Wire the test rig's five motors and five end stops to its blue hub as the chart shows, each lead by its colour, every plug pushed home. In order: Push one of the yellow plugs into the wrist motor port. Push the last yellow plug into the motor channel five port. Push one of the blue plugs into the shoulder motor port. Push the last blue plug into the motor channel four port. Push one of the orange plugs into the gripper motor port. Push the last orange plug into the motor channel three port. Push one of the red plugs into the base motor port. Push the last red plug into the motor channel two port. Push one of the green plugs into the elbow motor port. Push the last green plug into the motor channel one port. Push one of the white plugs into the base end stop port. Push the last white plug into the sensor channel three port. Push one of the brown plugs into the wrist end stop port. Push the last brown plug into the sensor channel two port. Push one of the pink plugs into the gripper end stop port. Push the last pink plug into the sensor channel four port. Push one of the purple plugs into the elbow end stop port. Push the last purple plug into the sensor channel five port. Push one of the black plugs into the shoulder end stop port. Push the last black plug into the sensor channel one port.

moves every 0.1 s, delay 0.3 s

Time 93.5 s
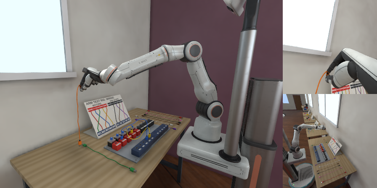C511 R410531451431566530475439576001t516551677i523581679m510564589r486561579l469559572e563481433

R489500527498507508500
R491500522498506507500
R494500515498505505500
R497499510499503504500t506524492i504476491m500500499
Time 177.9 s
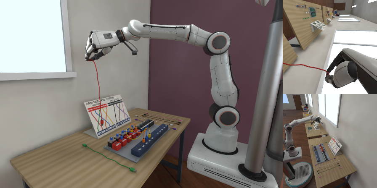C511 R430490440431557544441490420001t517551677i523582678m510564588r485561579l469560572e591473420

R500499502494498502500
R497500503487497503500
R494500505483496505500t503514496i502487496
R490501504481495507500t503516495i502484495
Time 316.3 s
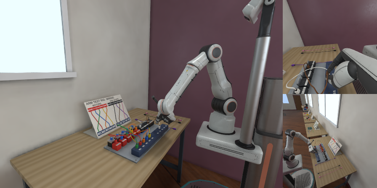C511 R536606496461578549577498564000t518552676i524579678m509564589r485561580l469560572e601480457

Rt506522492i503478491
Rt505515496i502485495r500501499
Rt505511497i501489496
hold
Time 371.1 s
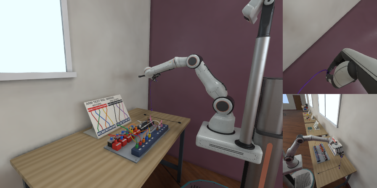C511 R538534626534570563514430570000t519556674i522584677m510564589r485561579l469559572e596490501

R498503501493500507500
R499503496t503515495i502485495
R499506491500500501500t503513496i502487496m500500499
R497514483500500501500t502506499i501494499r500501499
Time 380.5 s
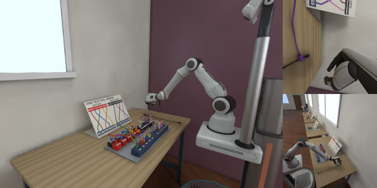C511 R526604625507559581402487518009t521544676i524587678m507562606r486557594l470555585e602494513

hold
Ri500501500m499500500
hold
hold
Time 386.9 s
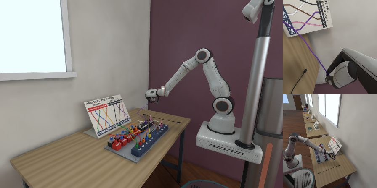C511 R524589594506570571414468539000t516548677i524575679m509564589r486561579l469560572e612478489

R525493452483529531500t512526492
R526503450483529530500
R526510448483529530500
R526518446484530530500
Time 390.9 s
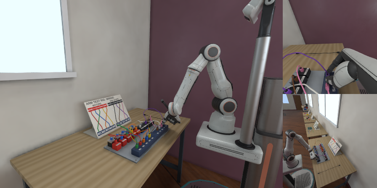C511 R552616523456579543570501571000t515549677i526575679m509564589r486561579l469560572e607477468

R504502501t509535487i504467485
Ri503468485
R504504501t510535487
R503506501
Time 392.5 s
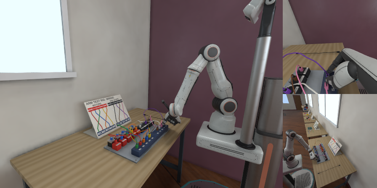C511 R552617523455578543570501572000t514547677i525572678m509564589r486561579l469560572e605478468

R501498502
hold
R502499501
hold
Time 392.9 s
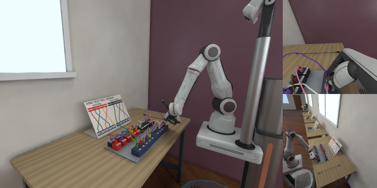C511 R552617523455579543570501571000t513547677i524572678m509564589r486561579l469560572e607477468

hold
hold
R502499502497502500500
R502499503493503501500
R502500505491503502500
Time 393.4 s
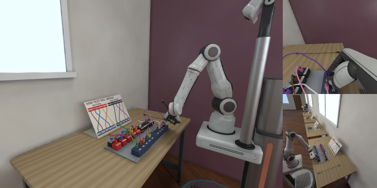C511 R552617523456579543570501571000t513548677i524572678m509564589r486561579l469560572e607477468

R503500505491503503500
R503501504491503502500
R503501504492503502500
R503501503495502501500
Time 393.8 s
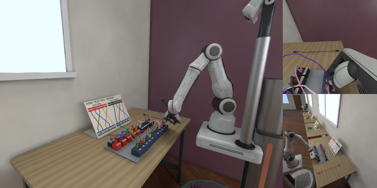C511 R552617524455581537572508569000t513547677i524572678m509564589r486561579l469560572e611476470

hold
R502501501
hold
hold
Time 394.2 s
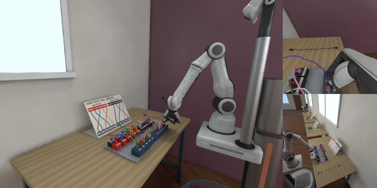C511 R552617524453583530574518564000t513547677i524572678m509564589r486561579l469560572e616474471

R502503501
R502505501
R502507501
R502509501
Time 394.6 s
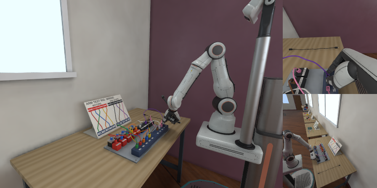C511 R552617524453583530574519564000t513547677i524572678m509564589r486561579l469560572e616474471

R502510501
R502509501
R501508501
hold
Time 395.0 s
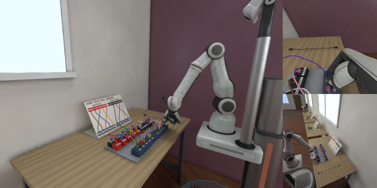C511 R552618525453583530574519564000t513547677i524572678m509564589r486561579l469560572e615474471

hold
hold
R501504502t506520495i503484494
R501501502t500501500i500501500
R501499502t500499500
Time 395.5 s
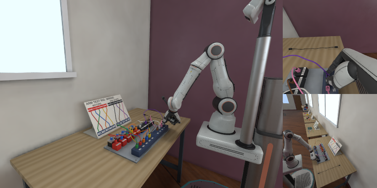C511 R553619524453583530574519564000t513547677i524572678m509564589r486561579l469560572e614475472

R501497502t500499499i499501500
R501496501t501499499i499501500
R501494500t501499499i499502500
R503484496t505496500i498513501m500498506r500497504l501498504
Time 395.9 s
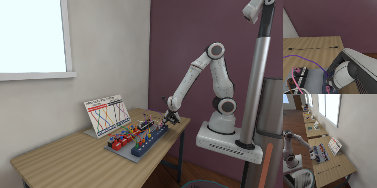C511 R553618525453583530574519564003t512544677i524573678m509564589r486561579l469560572e615475471

R506472493t508494500i498518502m500499505r500498504l500499505
R506458493t507498500i499512500m500498510r500497509l500498504
R503448496501500500500t504502500i500503499m500500506r500499506l501496505
R499444502504497498500t501505500m500501506l502497505
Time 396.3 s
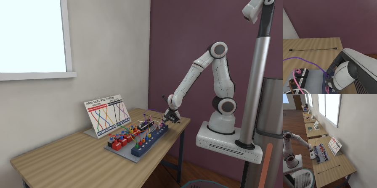C511 R553613523454583530574518564009t515541677i523581679m509563592r486560582l469559574e619473471

R493447510508493495500t501505500m500500503r500500503l501500503
R485463522517485490500i499500500m499500503r500500503l501500503
R478482531525477487500m499500503r500500503
R475494534528475486500m500500503r500500503l500500503
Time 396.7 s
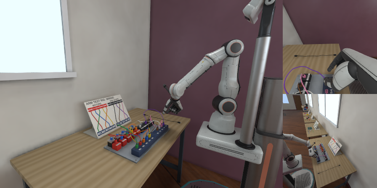C511 R555594522454583531573516566012t521541677i522588678m509563600r486558589l470555580e640471467

R477497533528476487500r500499502
R477498534526477489500
R478500534523478490500
R478501534521479491500
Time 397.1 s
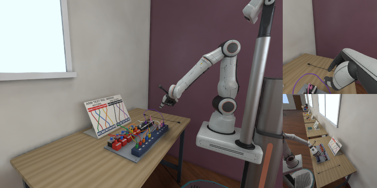C511 R546583537460580545546475585009t521544677i522588679m509562604r486558593l470555584e635471468

R478503535519479491500
R479504535518479492500
R480503535517480493500
R480504535515480494500
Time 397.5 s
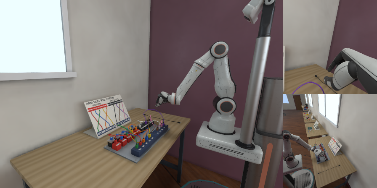C511 R536583553457572555510443582009t521544677i522588678m509562605r486557594l469556584e622473473

R479505536514480495500
R480506536513480495500
R480507537514479495500
R481507537515478495500
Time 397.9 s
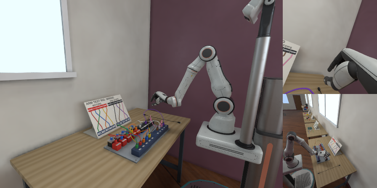C511 R528584567450566557482428567009t521544677i522588678m509562605r486557594l469556584e613477485

R481509538515477494500
R480509538516475493500
R481510537517474493500
R482511537519474493500
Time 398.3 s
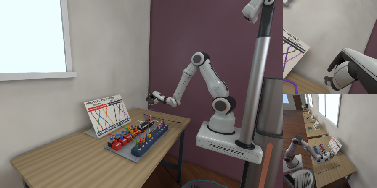C511 R517587586438559552454420537009t521544677i522588678m509562605r486557594l469556584e608485503

R483512535520476492500
R484512533521478491500
R485512530522479490500
R485513528523480488500
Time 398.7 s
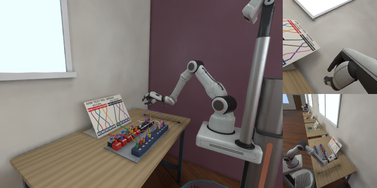C511 R508592602428556542437423495009t521544677i522588678m509562605r486557594l469556584e608498523

R485513527524481488500
R486511525524483488500
R488511522522485489500
R488509519520486491500
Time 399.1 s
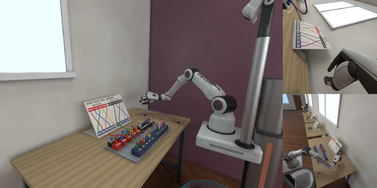C511 R501597615426556537433444452009t521544677i522588678m509562605r486557594l469556584e607513536

R489509518519487491500
R491507515517490492500
R494504510512494495500
R497501504505497498500
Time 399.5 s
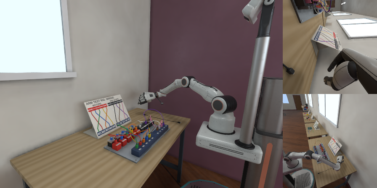C511 R495602625427557537442475423009t521544677i522588678m509562605r486557594l469556584e603530543

hold
hold
hold
hold
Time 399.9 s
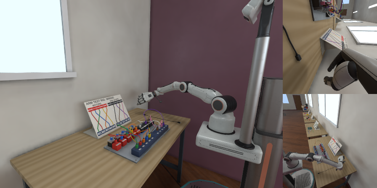C511 R493604629427557538448490415009t521544677i522588678m509562605r486557594l469556584e601541545

hold
R500498498
hold
hold
hold
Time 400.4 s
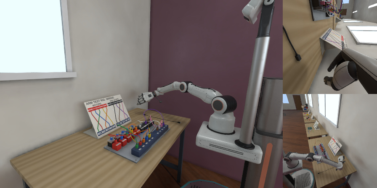C511 R493604629427557538447489416009t521544677i522588678m509562605r486557594l469556584e601541545

R513513493501499500500
R527528486501498500500
R538540481500498500500
R541546479499497500500
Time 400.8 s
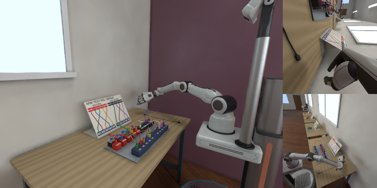C511 R493604629427557538447489416009t521544677i522588678m509562605r486557594l469556584e600541545

R534545482
R522537488
R510527494500499499500
R504520497
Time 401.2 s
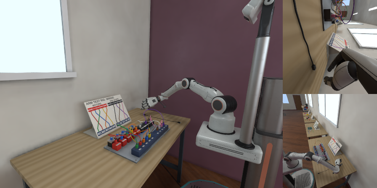C511 R507620621426556537449490414009t521544677i522588678m509562605r486557594l469556584e606533545

R501510498
Rt505499501
Rt506498501
Rt507498501
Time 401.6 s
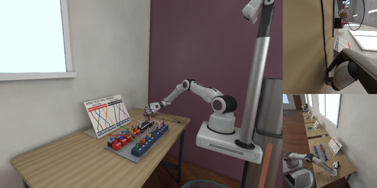C511 R513633618425556536451490414008t517546676i522588678m509562605r486557594l469556584e607537547

Rt507501501i501495499
Rt506503501i501493500
Rt505504501
R499505498t505505500i501492499
Rt505507500i501490499
Rt505507500i502490499
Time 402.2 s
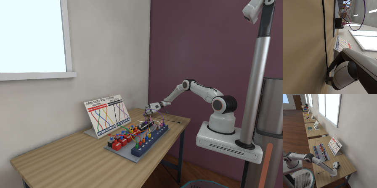C511 R513633618425556536451490414006t516547676i522588679m509562605r486557594l469556584e607537547

Rt505506500i502489499
Rt504502499i501491498
Rt505508497i503486495m500499499r500500499l501500499
Rt505515495i503480493m500500495r500500496l501500496
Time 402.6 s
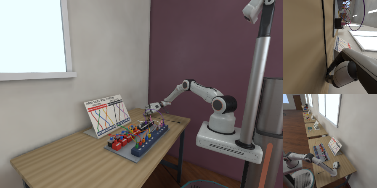C511 R513633618425556536451490413000t517552677i522584680m509562605r486557594l469556584e607537547

Rt505519494i504476491
Rm500500495r500500496l501501496
Rm500500496r500500496l501501496
Rm500500496r500500496
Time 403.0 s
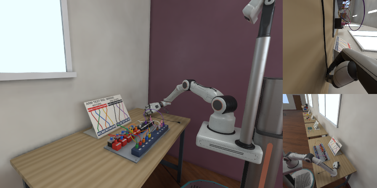C511 R512633618425556536451489413000t518553676i522582680m509562603r486557592l470556583e607537547

Rm500500496r500501496l500501497
R501505500t505519494i505473490m500500496r499501496l500501497
R501499500t505522493i505471489m500500496r499501496l500501497
R501490500t505522492i505470488m500500496r499501497l500501497
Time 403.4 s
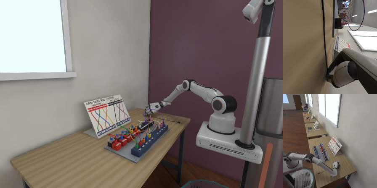C511 R512633617425556535451489413000t518554676i522582680m509562596r487557586l470557577e607538547

R500472499t505523492m500501496r500502498l500501498
R500453499t505522492i505475490r500502498l500501498
R500438498t506524491i505473489m500501498
R501429498t505522493i504476491r499502498
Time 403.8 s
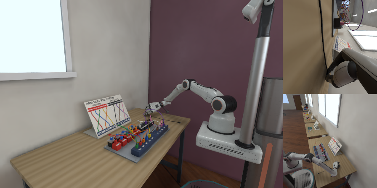C511 R513630618426557535451489414000t518553676i522580679m509563591r486558581l469559573e607536547

R505424496t506525492i504474490
R511426493
R517429489
R523435485
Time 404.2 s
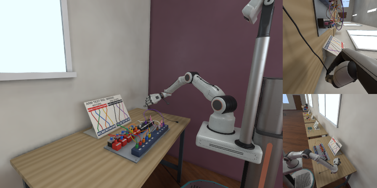C511 R513607618426557536450490414000t518552676i523579679m509564589r486560580l469559572e610520541

R530444481
R536448478
R543455473t507524491i500474489
R547462471
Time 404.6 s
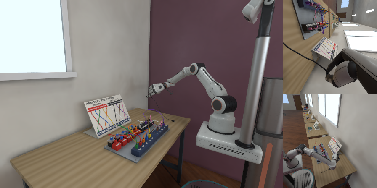C511 R521574612426557536450490414000t517553677i528579680m509564589r485561579l469559572e616502530

R547468471
R544473474
R539478477499499499500t509524491
R532481480
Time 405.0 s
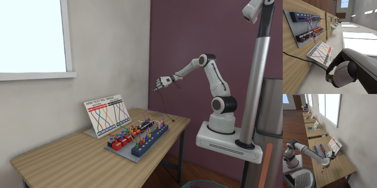C511 R539555600426556537450490414000t517553676i525579679m509564589r485561579l469559572e626486515

R524484485
R519484489
R512484493
R507482497499501501500
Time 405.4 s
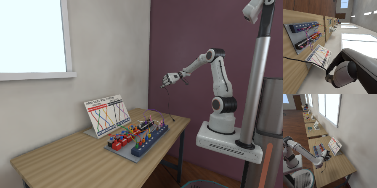C511 R554546590426556537450490414000t518553676i525579679m509564589r485561579l469559572e633478501

R509477503499507511500
R514472508498514522500t509519494i501481493
R515473513497520529500t509520493i501479492
R513477516497523532500t509523492i502477491
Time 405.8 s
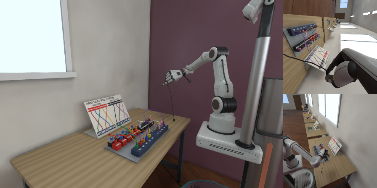C511 R559538587425555538449488415000t518553676i525579679m509564589r485561579l469559572e635476496

R510484517497525532500t507527491i503475490
R506490517497525530500
R502495516497526526500t505526491
R497499513497525522500
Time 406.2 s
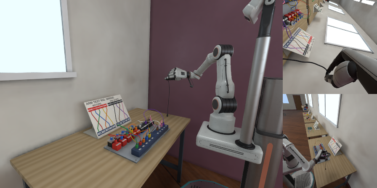C511 R565526594423524560436461433000t521552677i523579679m509564589r485561579l469559572e639473488

R493501511497524520500
R489502511497523517500
R485502511497523513500
R482502511497523512500
